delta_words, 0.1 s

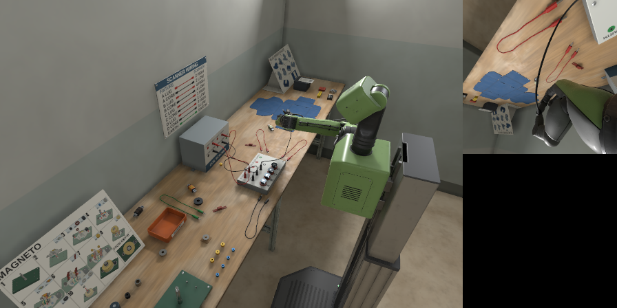R 292 825 1460, 20 -18 96, -35 90 24, 1, tips 18 35 106, 20 57 108, 6 45 62, -10 42 56. Base. Camera 1059, -1 61 79, 100 1 0

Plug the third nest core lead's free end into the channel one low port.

R left 21 up 44 near 17 tipaway 1 ccw 4 tipright 6 close 1t501510495i500491495m500500500r500501500 B500500500
